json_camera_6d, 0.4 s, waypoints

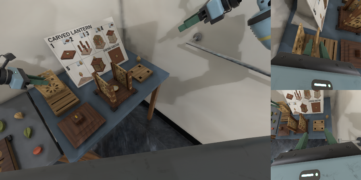R 191 -252 433, -60 13 79, 55 -65 52, 55. L -464 -45 570, 46 7 88, 72 54 -43, 24. Base. Head -7 52. Camera 550, 0 -62 -79
{"right": {"position": [0.191, -0.252, 0.433], "rotation": [-0.585, -0.746, -0.319, 0.547, -0.653, 0.524], "gripper": 0.055}, "left": {"position": [-0.464, -0.045, 0.570], "rotation": [0.509, -0.837, -0.201, 0.725, 0.542, -0.425], "gripper": 0.024}, "base": [0.000, 0.000, 0.000], "head": [-0.122, 0.908]}

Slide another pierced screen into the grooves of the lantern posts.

{"right": {"position": [0.191, -0.252, 0.433], "rotation": [-0.584, -0.746, -0.320, 0.547, -0.653, 0.524], "gripper": 0.055}, "left": {"position": [-0.458, -0.045, 0.582], "rotation": [0.508, -0.837, -0.200, 0.726, 0.542, -0.424], "gripper": 0.024}, "base": [0.000, 0.000, 0.000], "head": [-0.121, 0.908]}
